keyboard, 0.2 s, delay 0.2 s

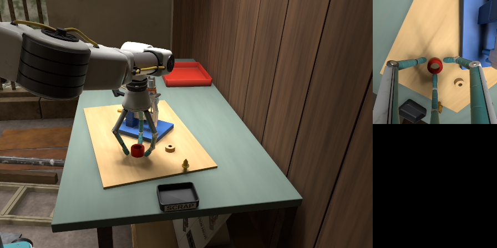R -122 536 848, 0 100 0, 89 0 46, 53, tips 0 -33 199, 28 17 199, -29 17 199. Camera 562, 3 46 89, 100 -5 0

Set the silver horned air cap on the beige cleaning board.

> r21 w1 x5 thumb 0 4 0 index -2 -1 1 middle 3 -2 0
